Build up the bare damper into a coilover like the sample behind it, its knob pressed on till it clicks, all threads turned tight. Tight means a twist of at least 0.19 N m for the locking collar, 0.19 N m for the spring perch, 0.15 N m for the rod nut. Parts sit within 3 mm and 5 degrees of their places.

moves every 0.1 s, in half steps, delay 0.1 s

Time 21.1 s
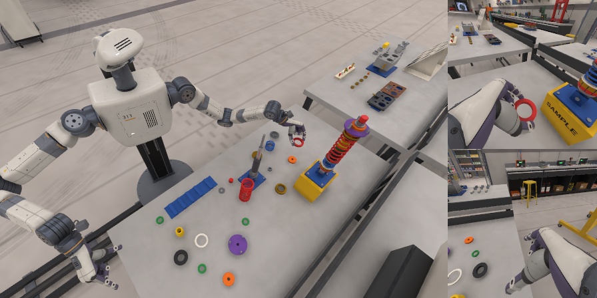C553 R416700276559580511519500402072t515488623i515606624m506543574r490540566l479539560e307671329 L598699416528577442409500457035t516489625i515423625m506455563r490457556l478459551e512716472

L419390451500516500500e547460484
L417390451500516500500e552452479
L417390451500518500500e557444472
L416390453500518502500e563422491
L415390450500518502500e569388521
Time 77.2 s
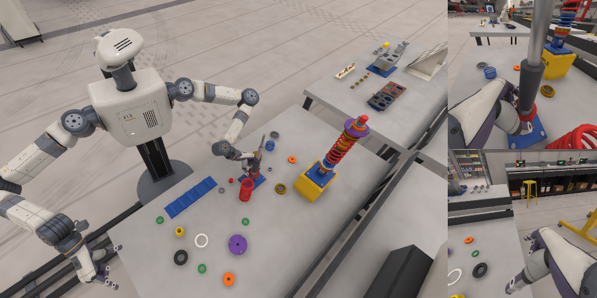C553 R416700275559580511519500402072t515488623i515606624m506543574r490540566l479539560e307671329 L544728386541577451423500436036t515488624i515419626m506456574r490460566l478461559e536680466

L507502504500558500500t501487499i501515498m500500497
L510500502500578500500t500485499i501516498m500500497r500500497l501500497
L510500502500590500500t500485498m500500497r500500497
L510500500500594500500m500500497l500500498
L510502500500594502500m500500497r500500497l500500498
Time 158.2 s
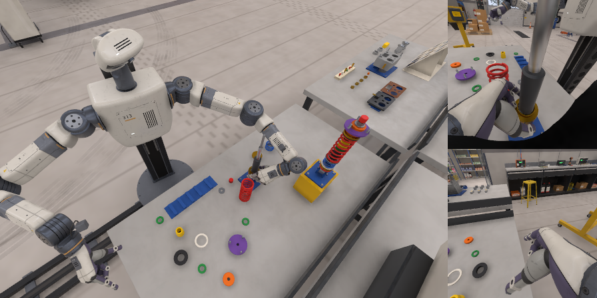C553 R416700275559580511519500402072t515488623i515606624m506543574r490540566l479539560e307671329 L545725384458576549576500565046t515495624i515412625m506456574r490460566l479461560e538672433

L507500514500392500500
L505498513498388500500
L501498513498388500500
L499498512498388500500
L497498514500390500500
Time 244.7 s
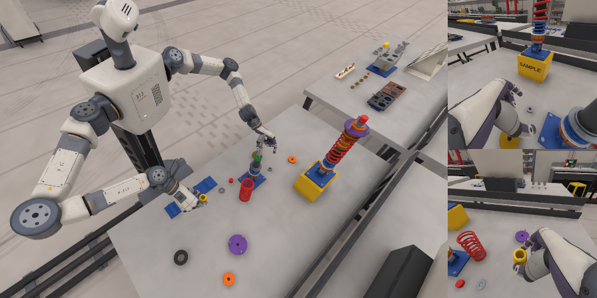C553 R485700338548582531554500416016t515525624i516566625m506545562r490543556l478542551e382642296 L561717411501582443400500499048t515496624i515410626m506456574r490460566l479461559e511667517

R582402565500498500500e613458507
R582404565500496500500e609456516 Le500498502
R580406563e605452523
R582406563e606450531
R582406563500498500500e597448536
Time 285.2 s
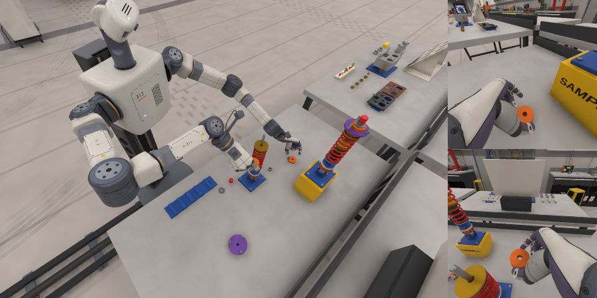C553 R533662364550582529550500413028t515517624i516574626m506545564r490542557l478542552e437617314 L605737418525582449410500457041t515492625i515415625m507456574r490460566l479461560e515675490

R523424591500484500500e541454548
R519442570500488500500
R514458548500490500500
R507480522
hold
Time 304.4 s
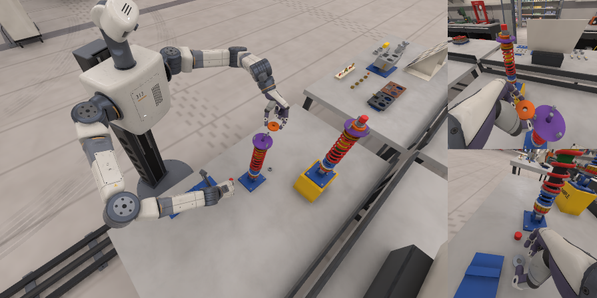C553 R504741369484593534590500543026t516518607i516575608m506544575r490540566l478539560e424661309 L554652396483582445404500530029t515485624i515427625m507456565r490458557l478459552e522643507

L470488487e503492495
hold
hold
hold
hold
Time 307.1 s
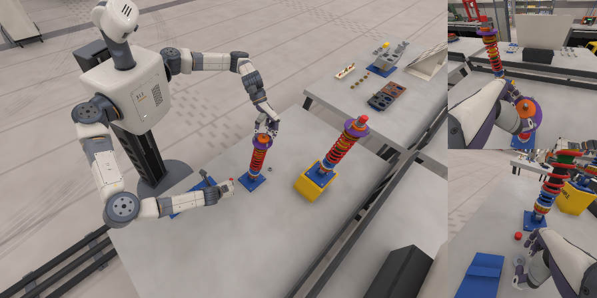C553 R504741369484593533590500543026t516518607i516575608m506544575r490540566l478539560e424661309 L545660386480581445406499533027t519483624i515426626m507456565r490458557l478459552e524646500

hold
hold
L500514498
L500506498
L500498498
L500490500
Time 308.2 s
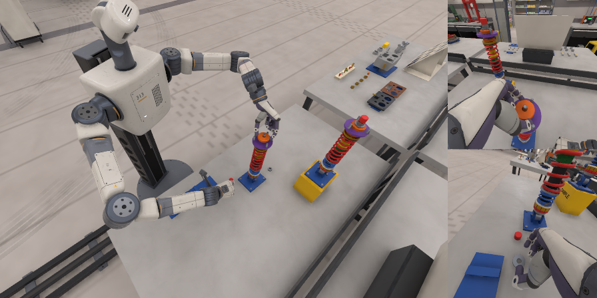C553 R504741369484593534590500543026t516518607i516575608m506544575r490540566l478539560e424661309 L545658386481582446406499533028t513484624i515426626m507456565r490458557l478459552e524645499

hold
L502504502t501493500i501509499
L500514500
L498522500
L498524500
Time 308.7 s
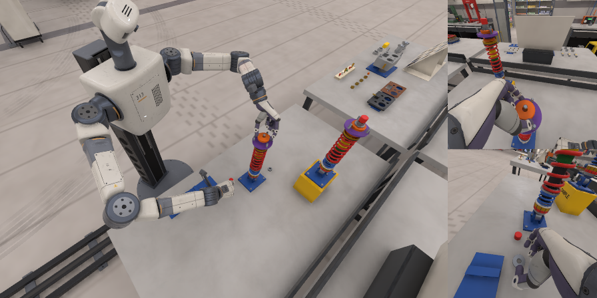C553 R504741369484593534590500543026t516518607i516575608m506544575r490540566l478539560e424661309 L545659386481582446406500533028t515484625i516426626m507456565r490458557l478459552e524645500

L498518498e498502502
Le499496504
hold
hold
L500502500
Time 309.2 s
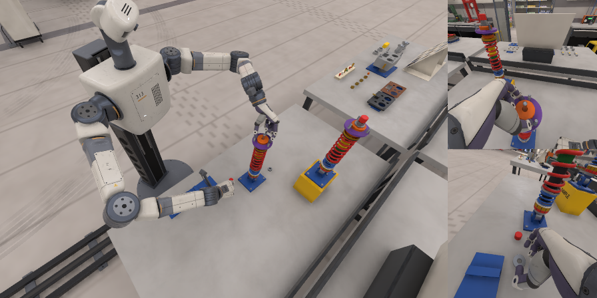C553 R504741369484593534590500543026t516518607i516575608m506544575r490540566l478539560e425661309 L545661386481582446406500533028t514485625i516427626m507456565r490458557l478459552e523646500

Lt501494499i500506499
Lt500498500i500502500
Lt500501500i500499500
Lt499503500i500497500
Lt499505500i500495500
Lt500509500i500489500m500501504r500500503l500501503
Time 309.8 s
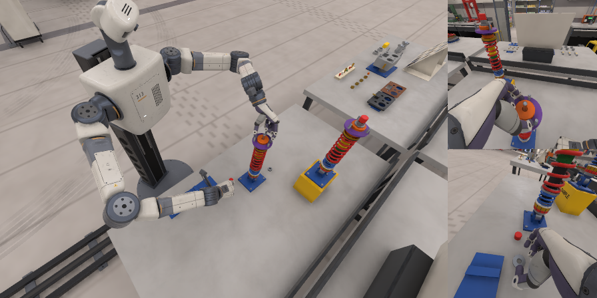C553 R504741369484593534590500543026t516518607i516575608m506544575r490540566l478539560e424661309 L545661386481582446406500533031t515486625i515424626m507456565r490458557l478459552e523646500

Lt500509499i500489499m500500506r500500504
Lt500507499i500491499m500500506r500501503
Lt500501499m500500506r500501506l501501505
Lt500493500i500505500m500500503r500501504l501501504
Lt500495500i499504500m500500502r500501504l501501504
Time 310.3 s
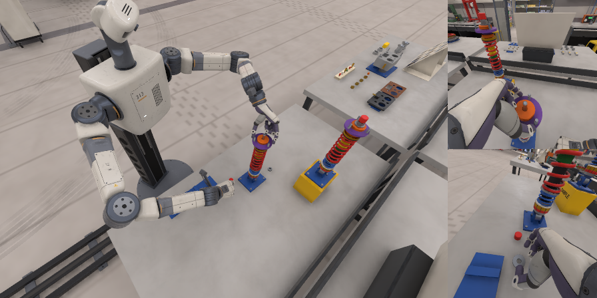C553 R504741369484593534590500543026t516518607i516575608m506544575r490540566l478539560e424661309 L545662386481582446406499533044t515493624i516413625m507457574r490460565l479461558e523646500

Lt500494500i500506500r500500501l500500501
Lt500492500i500507500m500500497r500500497l500499498
Lr500500497l501500497
R500510500 L503492505m500500497r500500497l501499497
R500526500 L509478516t501495500i500500501m500500497r500500497l501499498
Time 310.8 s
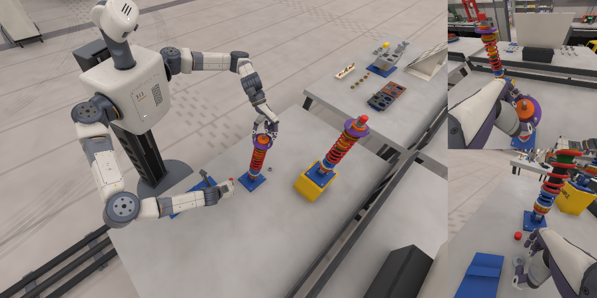C553 R504741369484593534590500543026t516518607i516575608m506544575r490540566l478539560e424661309 L545662386481582446406499533036t515490624i515421625m507456571r490460563l479461557e523646500

R500540500 L516476530500504498500t501494500i500501500m500500497l500500498
R500542500 L520492541505510497500t500493500i500506500m500500497r500500497l500500498
R498530500t501505500i501495500 L524528548509518496500t500497501i500505500m500500506r500500505l500501504
L528568549513528495500t500496500i500505500
R500504500i501495500 L533602546516534493500t499500500i500502500
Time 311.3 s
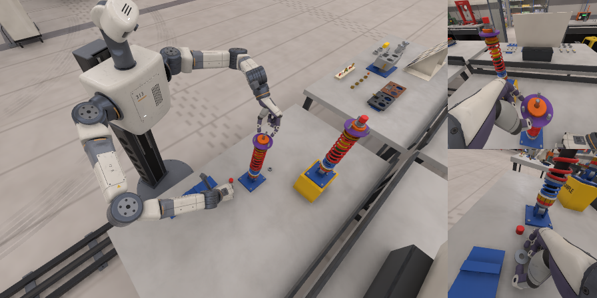C553 R504749369484593534590500543022t516521607i517573608m506544575r490540566l478539560e425666311 L549662394478584451409500541025t515482625i515426626m507457571r490460563l479461557e522644506

Ri500495500 L537618537516534491500t500495499i500506499m499500500r500499500l500499500
Ri500495500 L540624525514532491500t500498500i500501500m499500500r500500501l500500501e493528505
Rt500502500i500495500 L539628517512530490500t500496500i500504500m500500499r500501500l501500500
Rt500501500i500499500 L539628511510530490500t500500501i500498500m500500501r500500501l500500501
Rt500502499i500498499m500500499r500500499l500500499 L538630504511528488500t500501500
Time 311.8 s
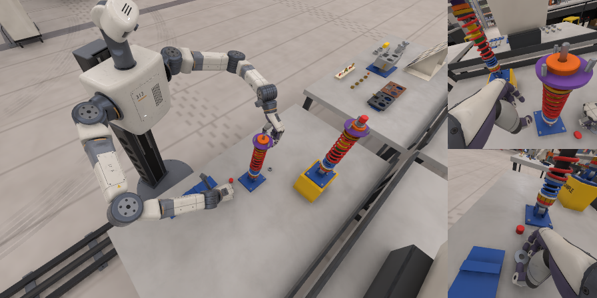C553 R504749369484593534590500543017t517523607i517567608m506543575r490540566l478539560e424667311 L559694402473591470425500566019t515477624i515430625m506457574r490460566l479461559e519654509

Rt500503498i501496498m500500497r500500497l501500497 L529598500508520492500
L515552499505510495500
Rt500504498i501494498m500500497r500500497l501500497
Rm500500497r500500497l500500498
Rm500500497r500500497l500500498 L502508500500502500500
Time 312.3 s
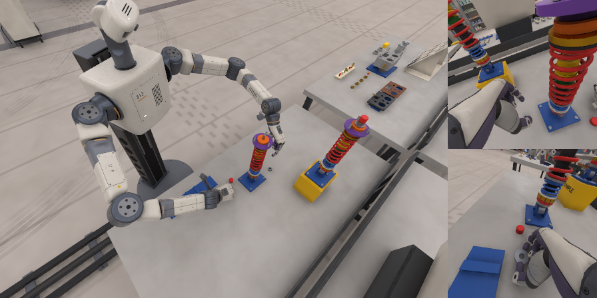C553 R504749369484593534590500543017t517524607i517568608m506544571r490540563l479539557e424667311 L562707403474594476431500573022t515479624i515428625m506457575r490460566l478461560e519659505

Rm500500497r500500497l500500498 L522572495503514495500
L545648489509528488500
Rm500500497r500501498l500501498 L547668490511530486500
L534620493506522489500
L517558498503512495500
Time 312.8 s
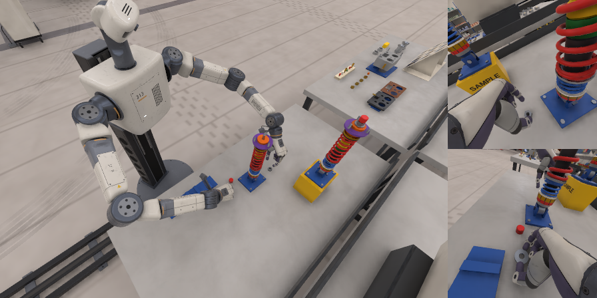C553 R504749369484593534590500543016t517524607i517568608m506544566r490541559l479540554e424667311 L570732401477596485444500583022t515479624i515428625m506457575r490460566l478461560e519668494

Rm500501498r499501499l500501499 L506520499
R498500502 L502504500500500498500
hold
hold
R500480500500504500500
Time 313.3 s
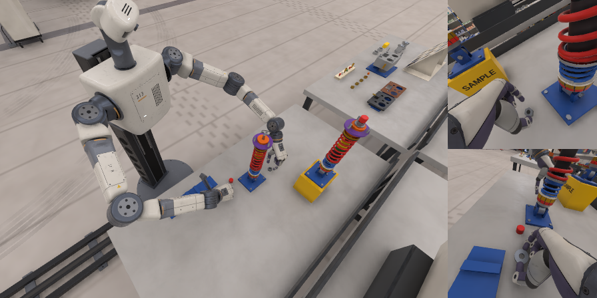C553 R503749369484593534590500543017t517524607i517568608m506545564r490542558l478541552e424667311 L571736401478597486446500584022t515479624i515428625m506457575r490460566l478461560e518671489

R502458500500508500500
R508434502500520500500
R511424505500530500500
R511422506500536500500e507416479
R511424506500536500500e494442482
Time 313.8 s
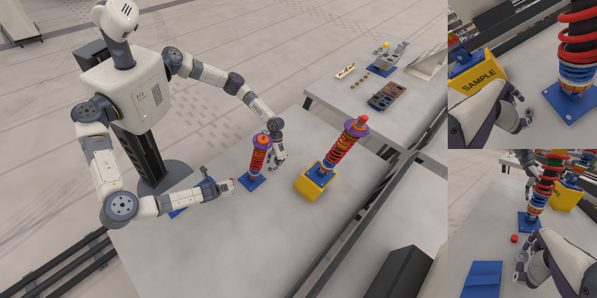C553 R505737369489593535595500530017t517524607i517568608m506545564r490542558l478541552e425656308 L571736401478597486446500584022t515479624i515428625m506457575r490460566l478461560e518671489

R511428506502538502500e475486484
R517414508502546500500e468510487
R521398509500558500500
R528378512500568500500
R531372515500572500500
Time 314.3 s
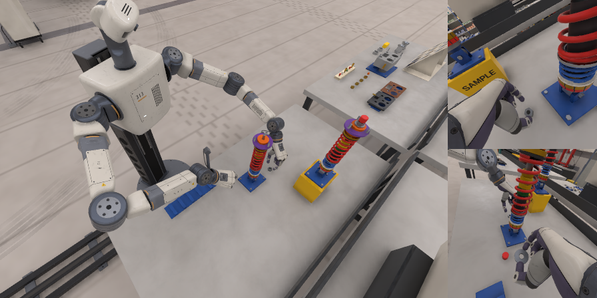C553 R509715371503593537600500491017t517524607i517568608m506545564r490542558l478541552e420651304 L571736401478597486446500584022t515479624i515428625m506457575r490460566l478461560e518671489

R533372518500572500500e553472520
R535376518500570500500e575456533
R536378520500570500500e587448544
R540380523500570502500e596444558
R545382526500572502500e604424576 Le500498498
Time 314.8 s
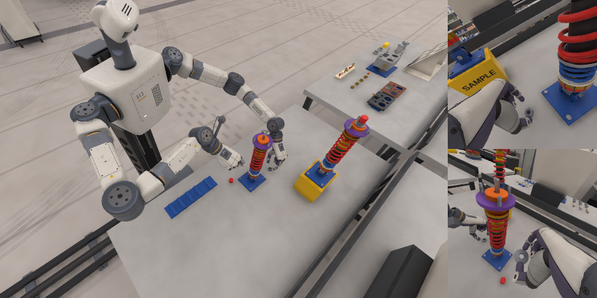C553 R518685375524592529578500437017t517524607i517568608m506545564r490542558l478541552e433644310 L571736401478597486446500584022t515479624i515428625m506457575r490460566l478461560e518671489

R551384528500572502500e603416590 Le500500502
R559392531500568502500e596418603
R566404535500564502500e583406615
R562426534500552502500e560400607
R549450527498538500500e538418588
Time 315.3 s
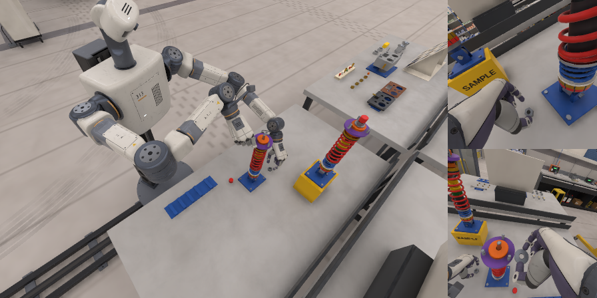C553 R534657382536593511528500404017t517524607i517568608m506545564r490542558l478541552e458620337 L571736401478597486446500584022t515479624i515428625m506457575r490460566l478461560e518671489

R531474515498520500500e521454556
R515490505500508500500e509484524
Re501496504
hold
hold
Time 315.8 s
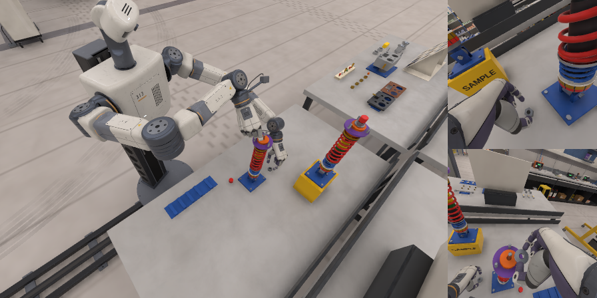C553 R538654384536593507518500402017t517524607i517568608m506545564r490542558l478541552e461614344 L571736401478597486446500584022t515479624i515428625m506457575r490460566l478461560e518671489

hold
hold
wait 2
R516500503
R531500507
R537506508
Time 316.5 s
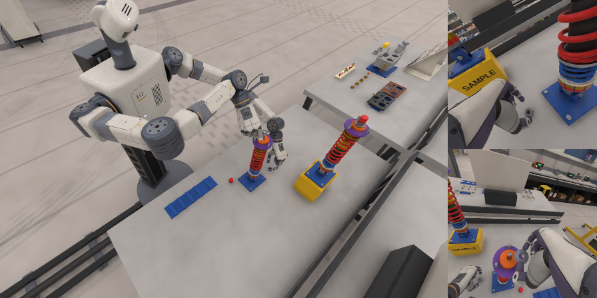C553 R539654384537593507519500402017t517524607i517568608m506545564r490542558l478541552e461614344 L571736401478597486446500584022t515479624i515428625m506457575r490460566l478461560e518671489

R531512507
R518518504
R506520501
R498528500
R498534500
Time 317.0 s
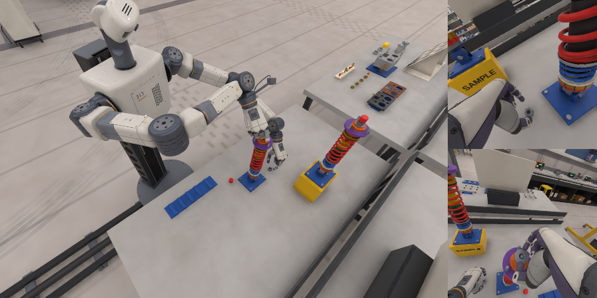C553 R545657385536593507519500402017t517524607i517567608m506545564r490542558l478541552e464617348 L571736401478597486446500584022t515479624i515428625m506457575r490460566l478461560e518671489

R500534500
R504532501
R504514501t500501500i501496498m500500501
Rm500500502r500500501l501499501
Rm500499503r500500502
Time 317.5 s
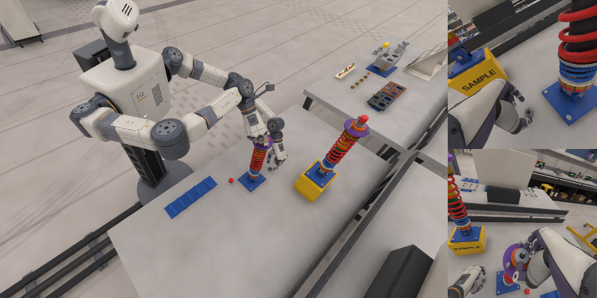C553 R545663385537593507519500402016t517525607i518566607m506545565r490542558l478541552e464620348 L571736401478597486446500584022t515479624i515428625m506457575r490460566l478461560e518671489

Rl500499502
Ri500496499
Rt499500500i500498501m500500501
Rt501495508i498506511m500500502r500500501
Rt500484516i497522518m500500504r500500502l501500501
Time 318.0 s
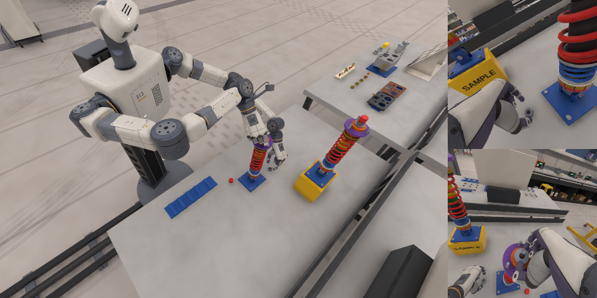C553 R545663385537593507519500402015t517525607i517566608m506544567r490541560l478540554e464620348 L571736401478597486446500584022t515479624i515428625m506457575r490460566l478461560e518671489

Rt498472516i497533515m500500505l501499502
Rt498469508i498534508m500500505r500500502l501498503
Rt498479500i499531501r500500502l501499503
Ri500513498r500500502l500500502
Ri500506498r500500502
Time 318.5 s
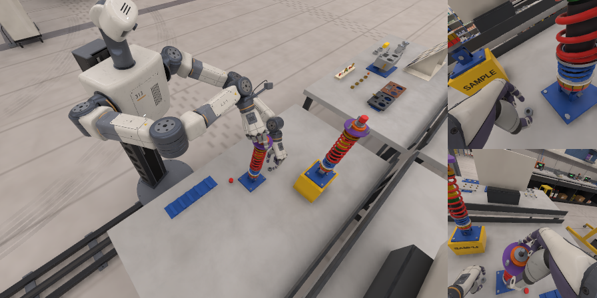C553 R545663385536593507519500402067t516490623i515601625m506544574r490541563l479539558e464620348 L571737401478597486446500584022t515479624i515428625m506457575r490460566l478461560e518671489

Ri500503499r500500502l500500501
Rt500499500
Rr500499501
R501490496r500499501
R495470497
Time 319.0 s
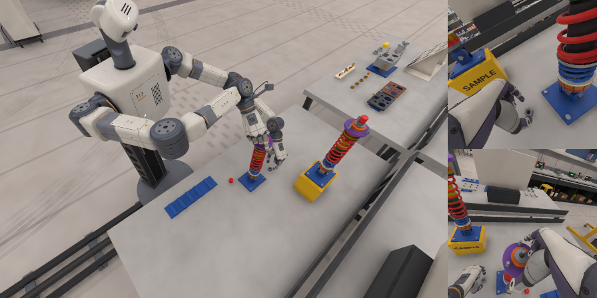C553 R545663385537593507519500402071t515488623i515604624m506544574r490541565l479539559e464620348 L571736401478597486446500584022t515479624i515428625m506457575r490460566l478461560e518671489

R490454498502484492500e482474471
R493454496503464484500t500504501i500497501e468480442
R495466493507450479500e455492418
R498474491511444478500e450508413
R499482494513446480500
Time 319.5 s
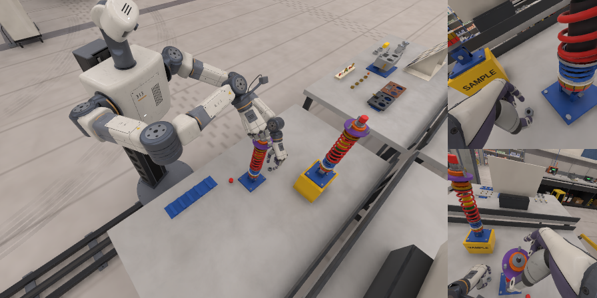C553 R544654385542589517537500407067t515490623i515602625m506544574r490540566l479539559e459616339 L571736402478597486446500584022t515479624i515428625m506457575r490460566l478461560e518671489

R501486496512452482500
R502504500509468488500
R502520500
R502536500
R502540500
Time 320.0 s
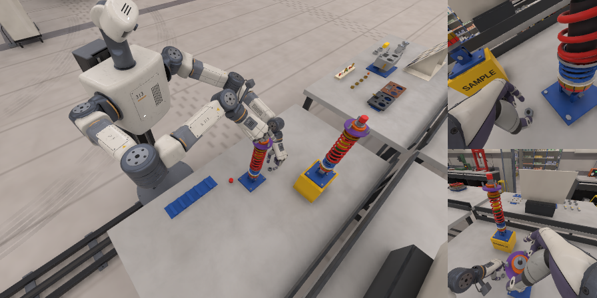C553 R544654385543582538565500424066t515492624i515601625m506544574r490540566l479539559e450623325 L571736401478597486446500584022t515479624i515428625m506457575r490460566l478461560e518671489

R500540500
R498538500e500516498
R498538498e502512500
R500536498t500504501i500498500
R502524500t500508500i500496500
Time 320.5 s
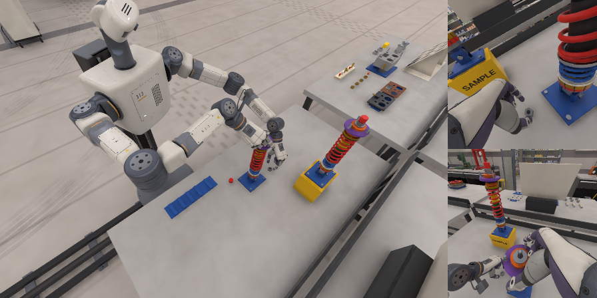C553 R544662385544582538565500424066t515492624i515601625m506544574r490540566l479539559e450627324 L571736401478597486446500584022t515479624i515428625m506457575r490460566l478461560e518671489

Ri500497500
R500502502t500505500i500505499
Ri500503499
Rt500507502i500497501m500500499r500500499l500501499
Rt500511501i500490502m500500497r500500497l501500497
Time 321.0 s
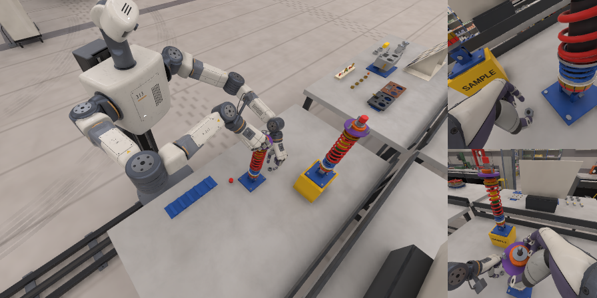C553 R544665385544582537565500424057t515499624i515598626m506544574r490540566l479539559e450628324 L571736401478597486446500584022t515479624i515428625m506457575r490460566l478461560e518671489

Rt500512501i500488502l501501497
Rm500500497r500500497
Rt500512500m500500497r500500497l501501498
Rm500500497l500500498
Rm500500497r500500497l500500498
hold
Rm500500497r500501497l500501498
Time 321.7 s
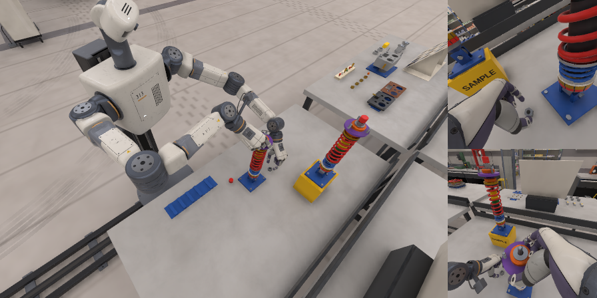C553 R544665385544582538565500424053t516501624i515595627m506544568r490540560l479540554e450628324 L571736401478597486446500584022t515479624i515428625m506457575r490460566l478461560e518671489

hold
Rm500500497r500501498l500501498
R500500500500498500500t500515501i501487502m500501498r500501498
R502500500500494500500t500516501i501486502m500501498l500501499
R502500500500488500500t500518500i501484501r499501499
R502500500500480500500r499501499
R502500500500478500500
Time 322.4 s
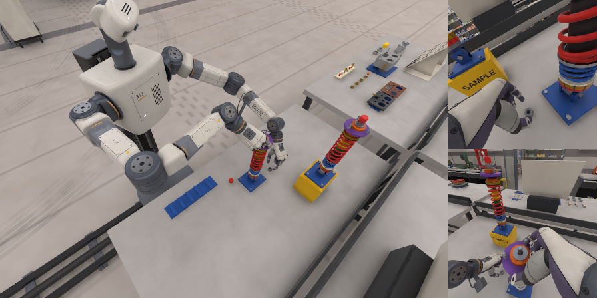C553 R544665385542582539568500426053t515501625i515594627m506545563r490542556l478542551e450628324 L571736401478597486446500584022t515479624i515428625m506457575r490460566l478461560e518671489

R502498498500480500500
R502498498500486500500t500510500i500491501
Rt500502500i500498500
Rt500498500i500502500
Rt500497500i500504500
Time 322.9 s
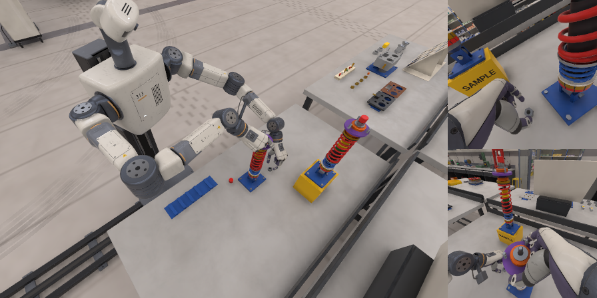C553 R544665385536582545577500437053t515501624i515594626m506545563r490542556l478542551e448629321 L571736401478597486446500584022t515479624i515428625m506457575r490460566l478461560e518671489

Rt501492500i501506499m500500502r500499502l500499501
Rt501492499i501507498m500499506l500500503
Rt500494500m500500506r500498506l500499504
Ri500501500m500500506l501497504
Rm500500505l501498505
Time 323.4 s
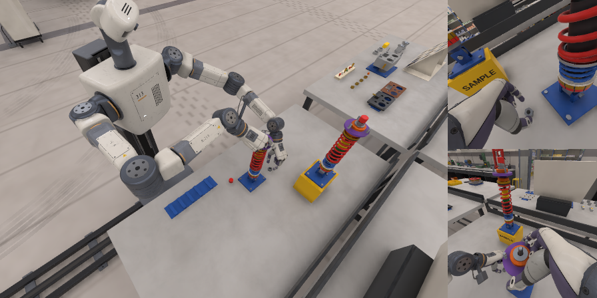C553 R544665385536582544577500436067t515491624i516603624m506544569r490540560l478541554e448629321 L571736401478597486446500584022t515479624i515428625m506457575r490460566l478461560e518671489

Ri499499500m500499504r500500502
Rr500500502
Rm500500502r500500502l501500502
Ri500503499m500500501r500500502
Ri500504499r500500502
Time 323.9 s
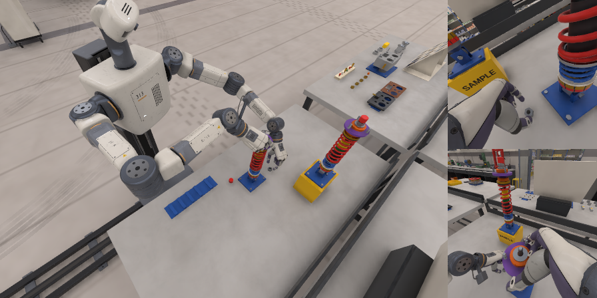C553 R544665385536582544577500436065t515491624i515599626m506543574r490540564l479539559e448629321 L571736401478597486446500584022t515479624i515428625m506457575r490460566l478461560e518671489

Ri500505498
Ri500503499
hold
L500502500
R493488492 L500516500
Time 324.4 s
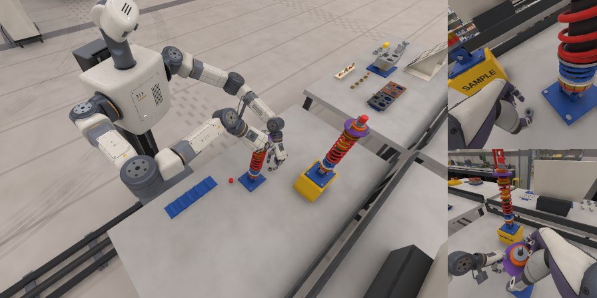C553 R544665385536582544577500436066t515491624i515601625m506543574r490540566l479539560e448629321 L571736401478597486446500584022t515479624i515428625m506457575r490460566l478461560e518671489

R485474484t500504501i500498500 L500536498
R474484478498502502500t500514500i500489500e476484478 L500546498500502500500
R465516480495504503500e480494481 L500542500t500497500i499502500
R459562489492506507500t500511500i500493499e485516484 L500526500t500495500i499504500
R457600499492506508500t500512500i500506500e492538490 Li500504500
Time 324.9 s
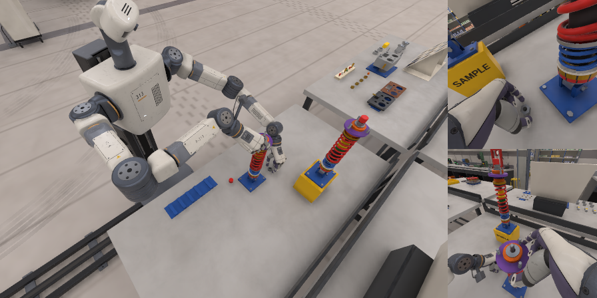C553 R538666381536584541576500435048t515505624i515592625m506543574r490540566l479539560e443628317 L571745401478597486447500585018t515477624i515429625m506457575r490460566l478461560e516675485

R456626507490508510500t500514500e502552498 L500504500t500496500i500504500
R456632505490510510500t500512500e505558505 Lt500496500i500504500e502496502
R456632505490510510500t500498500i500499500e505562507 Li500504500
R454636504490510510500t501500500i500492501m500500499r500500499l500500499e506564511 Lt500496500i500505500
R454638504490508510500t500501500i500494500m499500500r500500501l500500499e507566516 Lt500496500i500505500
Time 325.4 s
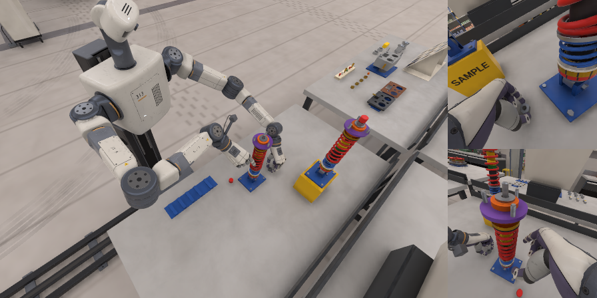C553 R528695381532589533571500430040t515515624i515597626m506543574r490540566l479539560e444639318 L571745401478597486447500585011t515472624i515435625m506457575r490460566l478461560e516675485

R456636505490508510500t500502500i500492499m500500501l501500500e506568520 Li500505500
R461632502492508508500t500502500i500493499m500500501r500500501l500500501e504568521 Lt500498499i500503499
R462628504492508508500i500491499e503568525 Lt500494498i501507498m500500498r500500498l501500498
R471604502494508507500t500502500i500489500e501558523 Lm500500497r500500497
R481574502t500502500i500488500e502540519 Lt501493498m500500497r500500497l501500497
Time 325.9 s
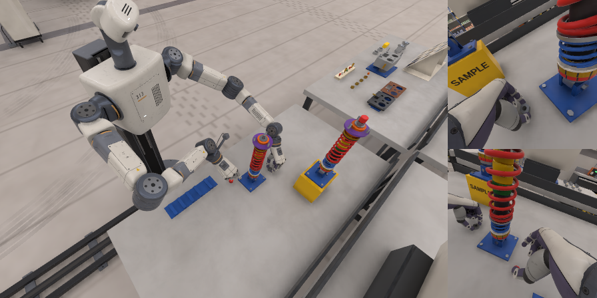C553 R517729382527593523566500425029t515518624i515581625m506543575r490540567l478539560e445658323 L571745401478597486447500585009t515471624i515438625m506457573r490460564l479461558e516675485

R492542500498502502500t500503500i500495500l501500500e502520511 Lt500496499i500502499m500500497r500500497
Rt500499500i500498500e501508504 Lm500500497r500500497l500500498
R500502500t500504499i500496499m500500499r500500499l500500499 Lm500500497l500500498
Rt500501500i500498500 Lm500500497r500499498l500499498
Rt500503500i500497500 Li500504499
